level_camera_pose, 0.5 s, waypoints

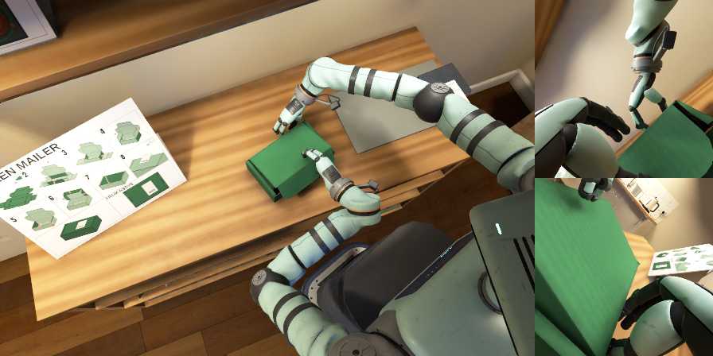R 29 957 483, -14 98 -10, -79 -17 -59, 21, tips 12 22 104, 18 55 106, 3 56 106. L 100 904 355, -37 81 46, 51 59 -63, 50, tips 13 -7 104, 18 -69 105, 3 -70 105. Base. Camera 1826, -3 94 33, 100 3 0
R507739371486598490421483441021t500500500i500500500m500500500 L525726339463581546551559437050t500500500i500500500m500500500 B500500500

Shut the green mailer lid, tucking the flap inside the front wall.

R507740371486598490421483441019t501502500m500499500 L523726342460577550548564440051m500499500
